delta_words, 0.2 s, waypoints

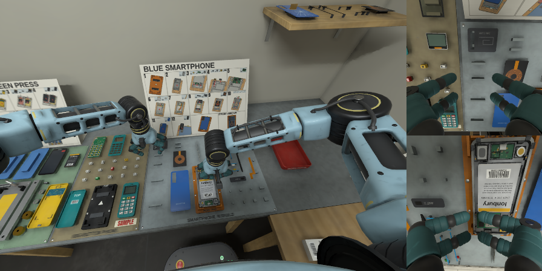R 45 563 271, 4 100 8, -99 5 -11, 11, tips 19 -13 109, 19 13 109, -19 13 109, -19 -13 109. L -213 525 357, 0 100 1, 99 0 12, 54, tips 19 35 118, 19 -35 118, -19 -35 118, -19 35 118. Base. Head -8 50. Camera 600, 0 77 64, 100 0 0

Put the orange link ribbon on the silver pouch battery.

R right 58 away 22 cw 1 tipright 5 open 1t500500500i500500500m500500501r500500500 L right 0 tipaway 0 close 1t500500500i500500500m500500500r500500500 B500500500
